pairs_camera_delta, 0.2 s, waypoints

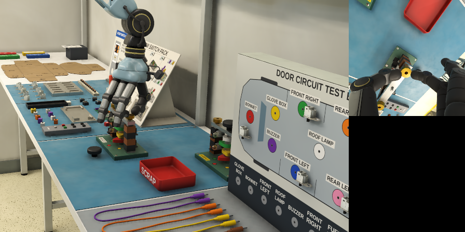R -135 -3 1516, -10 97 20, -55 12 -83, 20, tips 0 -24 158, 30 94 176, 0 19 161, -30 95 176. Base. Camera 564, 4 -96 -28

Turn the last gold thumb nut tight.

position x=-1 y=+1 z=+1 rotation rx=-0.5 ry=+13.3 rz=+3.9 grip=-14 thumb thumb_x=+0 thumb_y=+12 thumb_z=-6 index index_x=+0 index_y=+1 index_z=+0 middle middle_x=+0 middle_y=-20 middle_z=-12 ring ring_x=+0 ring_y=+0 ring_z=+0 | base forward=+0 left=+0 turn_left=+0.0
